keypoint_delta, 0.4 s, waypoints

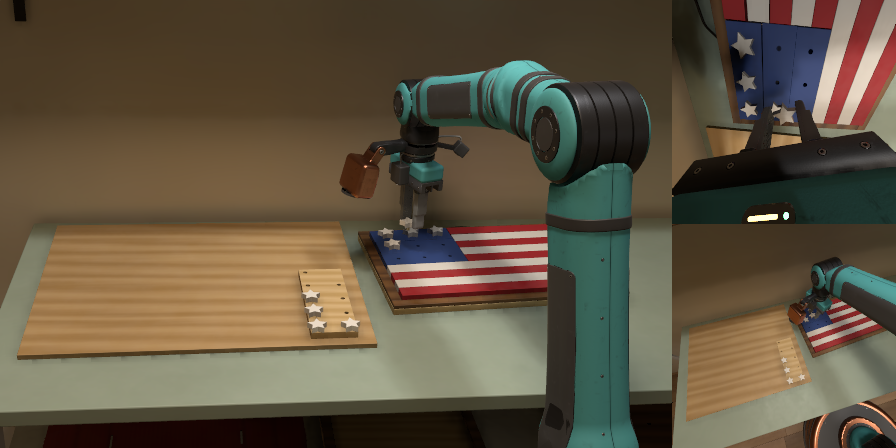R 175 729 1583, 0 100 -1, 47 -1 -88, 31. Camera 823, 2 43 90, 100 -5 0

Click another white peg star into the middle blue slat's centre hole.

R523534519504499497500499505
